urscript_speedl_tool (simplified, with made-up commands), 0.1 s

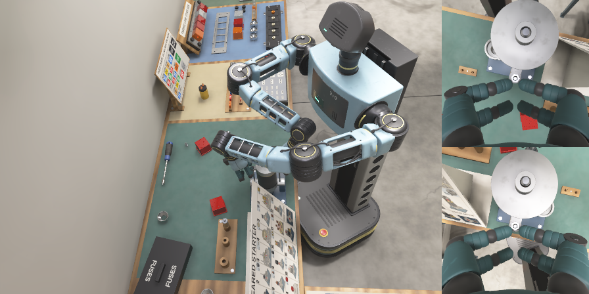R 62 1168 733, -31 95 -4, -14 0 99, 8, tips 19 -11 109, 19 12 110, -19 11 109, -19 -11 109. L -78 1169 736, 31 95 5, 14 1 -99, 7, tips 19 12 109, 19 -11 109, -19 -11 109, -19 11 109. Base. Camera 2124, -13 80 59, 99 16 0

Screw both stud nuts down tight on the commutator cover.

right: speedl(in_tool([0.000, 0.046, 0.000, 0.63, 0.00, -1.90]), a=5)
right: rq_move(255)
right: set_thumb([0.000, 0.000, 0.000])
right: set_index([0.000, 0.000, 0.000])
right: set_middle([0.000, 0.000, 0.000])
right: set_ring([0.000, 0.000, 0.000])
left: speedl(in_tool([0.011, 0.042, -0.007, 0.57, 0.00, -2.01]), a=5)
left: rq_move(255)
left: set_thumb([0.000, 0.000, 0.000])
left: set_index([0.000, 0.000, 0.000])
left: set_middle([0.000, 0.000, 0.000])
left: set_ring([0.000, 0.000, 0.000])
set_base([0.000, 0.000, 0.00])
